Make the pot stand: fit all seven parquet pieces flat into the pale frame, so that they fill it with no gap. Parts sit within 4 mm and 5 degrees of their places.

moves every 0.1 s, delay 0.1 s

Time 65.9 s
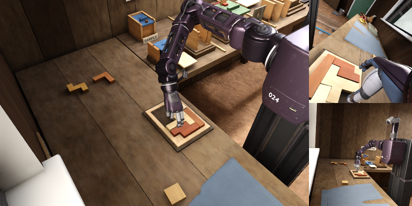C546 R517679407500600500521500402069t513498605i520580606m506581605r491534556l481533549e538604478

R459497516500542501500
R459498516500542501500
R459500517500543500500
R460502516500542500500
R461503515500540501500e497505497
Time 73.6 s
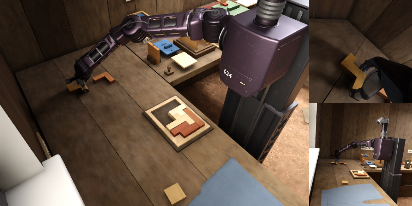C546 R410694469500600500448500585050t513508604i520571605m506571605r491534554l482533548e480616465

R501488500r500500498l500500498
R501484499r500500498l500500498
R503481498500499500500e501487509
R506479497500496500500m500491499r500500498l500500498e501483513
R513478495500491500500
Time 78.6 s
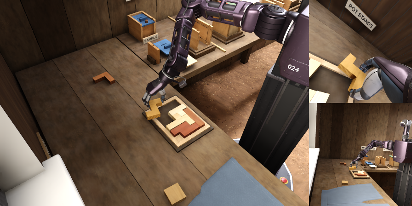C546 R499681428500600500406500467050t512508604i520570605m505571605r492535548l482534543e540605492

R532505495500478500500r500501500
R518503497500488500500t501518498
R506502498500496500500t501517498
hold
hold
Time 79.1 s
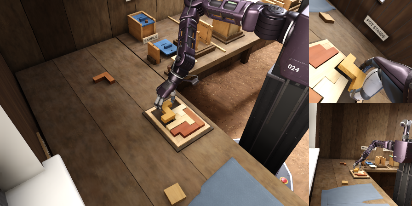C546 R510683426500600500418500442050t512508604i520570605m505571605r492536547l482535542e543605496

R502499499
hold
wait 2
R499504500498500498500
R498507500496500497500
R498510500497500497500
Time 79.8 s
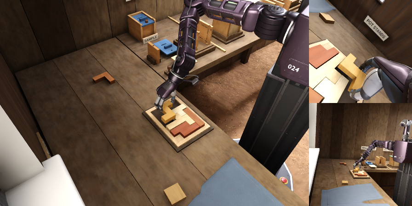C546 R510683426501600499418500442050t512508604i520570605m505571605r492536547l482535542e543605496

R500510500
R503508501
R505506502
R504504502
R502503500
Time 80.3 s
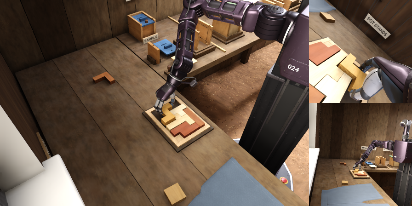C546 R511688426503600496418501442050t512508604i520570605m505571605r492536547l482535542e542605495

R501504500
R502506499
R502506497
R503505494
R502503494
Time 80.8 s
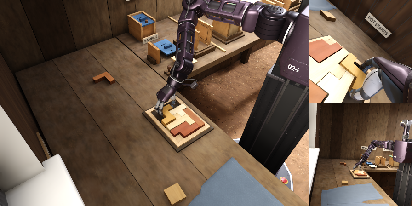C546 R511690426503600496418501442050t512508604i520571605m505571605r492536547l482535542e541606494

R502502497
Rt502517498
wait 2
Rt501508500i499495500m500496500
Rt499500500i500499500m500499500
Rt500498500i500502500m500502500
Rt500496500i500504500m500504500
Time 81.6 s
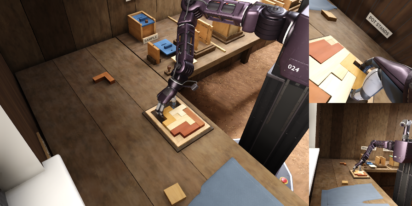C546 R512691425503600496418500442051t512507604i520571605m506571605r492536547l482535542e540606492

Rt500491500i500510500m500510500r500500501l500500501
Rm500508500r500499504l500499503
Rt500495500i500505500m500505500r500499503l501498505
Rr500498505l500499503
R500496499501500501500r500500503l501498503
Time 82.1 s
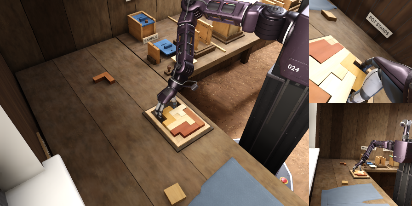C546 R512692425503600496418501442070t512498604i520581605m506581605r492535550l482534545e540606492

R501489499503500503500t501501500r500500503l501499502
R501483496504500503500r500500502l501499502
R502481492502501502500
R501482480l500500501
R501485465500501500500r500499501
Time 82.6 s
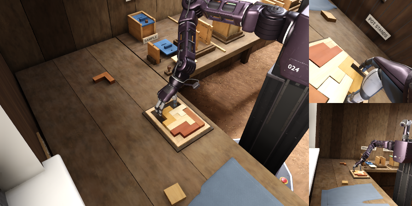C546 R512687424500600500418500442069t513498604i520581605m506581606r492534554l483532549e541605493

R501488449500502500500i500499500
R502492439l500500501
R502494433500503500500e472506439
R502496432
R503498432500503500500
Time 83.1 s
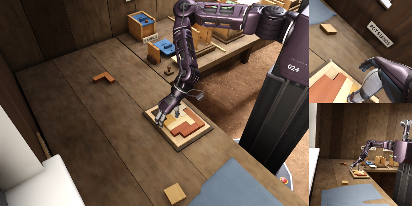C546 R512681400500600500416500445069t513499604i520580605m506581606r492533555l482532550e529606473

R503499432500503501500
R503501432500503501500
R503503433500502501500e500505434
R503505433500502500500e506506434
R502505435499502501500e512509436
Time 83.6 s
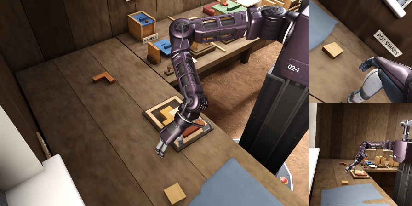C546 R513681370500600500414500449069t513499604i520580605m506581606r492533555l482532550e524610440

R502506443499502501500e515510445
R502508455499502501500
R502507469
R501506484
R501504494500500500500
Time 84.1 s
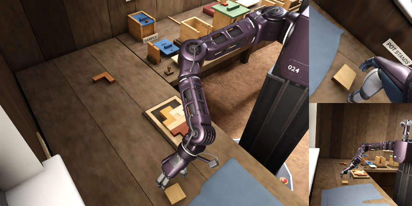C546 R513685340500600500412500452069t513499604i520580605m506581606r492533555l482532550e531614415

R501502498
R501500499
hold
hold
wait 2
R501499501
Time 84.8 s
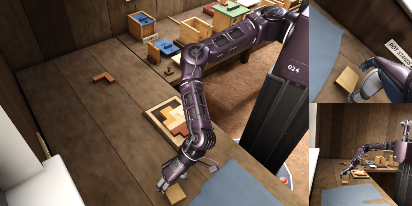C546 R513686338500600500412500452069t513499604i520580605m506581606r492533555l482532550e532616413

hold
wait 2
R501508500
R501516500
R501519500
R501515500
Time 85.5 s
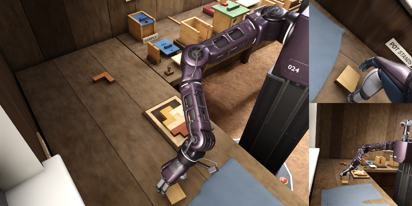C546 R513689339500600500412500452069t513499604i520580605m506581606r492533555l482532550e532617412

R501509500
hold
hold
hold
Rt500505500i500494500m500496500
hold
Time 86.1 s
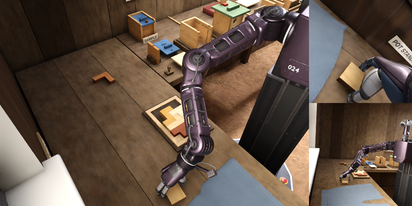C546 R513694339500600500412500452069t513499604i520580605m506581606r492533555l482532550e533620412

Rt500505500i500494500m500496500
Rt500505500i500494500m500495500
Rt500505500i500494500m500495500
Rt500505500i500494500m500495500
Rt499500500i499500500m500495500
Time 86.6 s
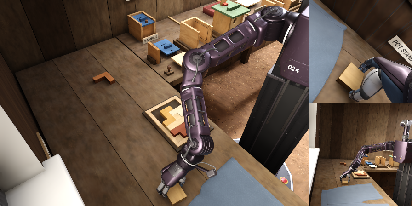C546 R513694339500600500412500452054t513505604i520571605m506573606r492533555l482532550e533620412

Rm500495500
Rt500501500i500499500m500499500
Rt501509500i500496500m500498499
Rt501517499i500492500m500495499r500500498l500500498
Rt501521498i499490499m500491498l501500498
R502497500t501519498r500500497
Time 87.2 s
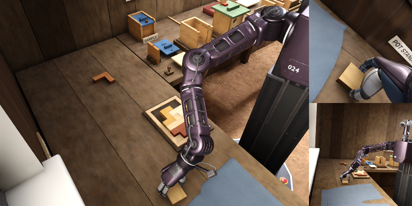C546 R513694339500600500412500452051t513507604i520570605m506571605r492533554l482532549e533620412

R502493500t501519498i499489499m499490498l501500498
R501488500r500500498
R501484500r500500498l500500498
R501481503e495486504
R502479508r500500498l500500498
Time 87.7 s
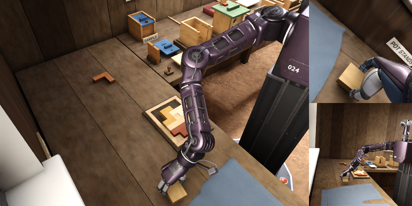C546 R513690339500600500412500452050t512507605i520570605m505570605r492533552l483532547e533618412

R501479520
R503480536500499500500r500500498l500501498
R503482553500498500500
R504486563500498500500
R504491569500498500500r499501499l500501499e490490566
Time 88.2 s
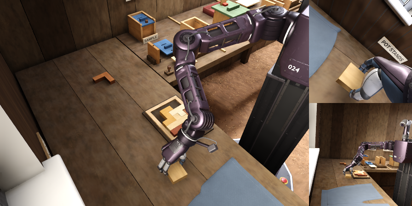C546 R514680355500600500413500451050t512507605i520570605m505570605r492533549l482533544e526611426

R505495570500497500500e496491568
R505497570e502492570
R505499570501498500500
R504500571501498500500t501520498r500501499l500501500
R504501571501497499500
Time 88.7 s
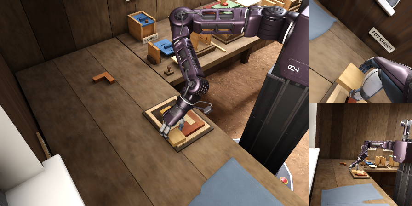C546 R515678389499600499415499448050t512507605i520570605m505570605r491534548l482534543e525607460

R504503570500497499500
R505504570500498500500
R505506568500498500500
R504506566501498500500
R503507559501498500500e544491543
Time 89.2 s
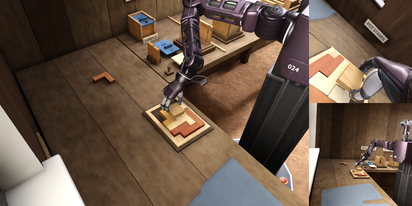C546 R517680424500600499417499444050t512507605i520570605m505570605r492535547l482535543e541604494

R503507547e535494532
R502508532500499500500
R501506517
R500505507
hold
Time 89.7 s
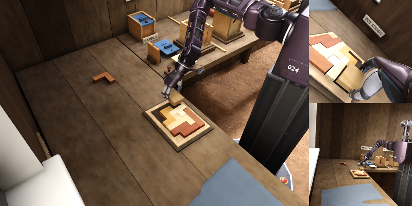C546 R518683442499600499418499442050t512507605i520570605m505570605r492535547l482535543e556601508

hold
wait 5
R500500498
hold
R500500498
hold
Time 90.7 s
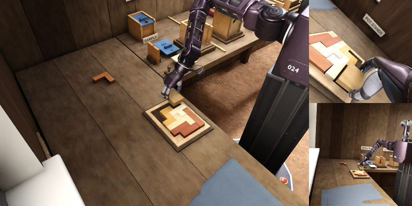C546 R518684442500600500418499442050t512507605i520570605m505570605r492535547l482535543e556601508

hold
R499502499499500498500
R498504498499500497500
R498508498
R500509498
R501508495
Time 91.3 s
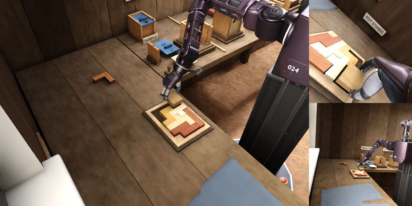C546 R517685442502600499418501442050t512507605i520570605m505570605r492535547l482535543e555602507

R501505491m501491499r500501499
R501504492
R501503496
R501505499
R501506499
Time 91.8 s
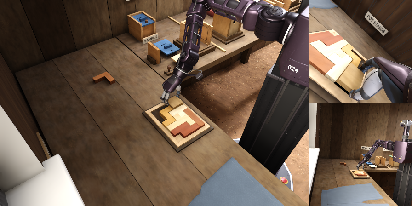C546 R517688439502600499418501442050t512507605i520569605m506570605r492536547l482535543e552603505

R501506500
R501505501
R501503501
Re497496498
R500501500t503520498m499491499
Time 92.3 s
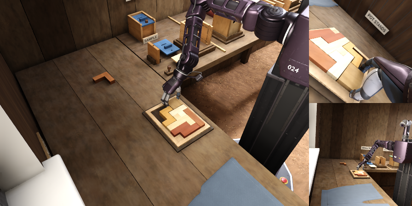C546 R518691440502600499418501442050t512507605i520569605m506570605r492536547l482535543e551604504

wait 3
Rt500510500i499495500m500496500
Rt499500500i500499500m501500500
Rt500498500i500502500m500502500
Rt500496500i500504500m500504500
Rt500492500i500509500m499510500r500500501l500500501
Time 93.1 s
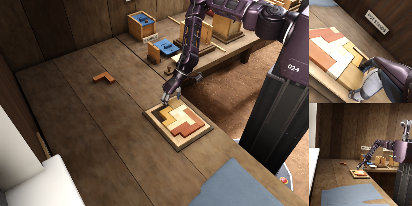C546 R518691440502600499418501442052t513505605i520570605m506570606r492536547l482535543e550603503

Rt500493500i500508500m500508500r500498505l500500503
Rt500497500i500505500r500499504l500499503
Rm500501499l501498504
R501496499t500502500r500500502l500499503
R501489499501500502500
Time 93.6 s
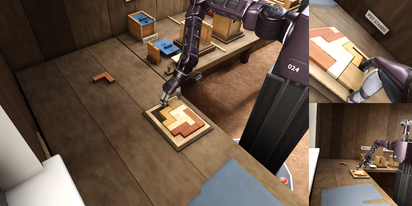C546 R518691440502600499418501442069t513498605i520579605m506580606r492534551l482534546e550603503

R498483498501503503500r500500502
R491480495501507502500r500500502l500500501
R480480490500513500500
R467482484500521500500r500500502
R465487484500522500500l501500501
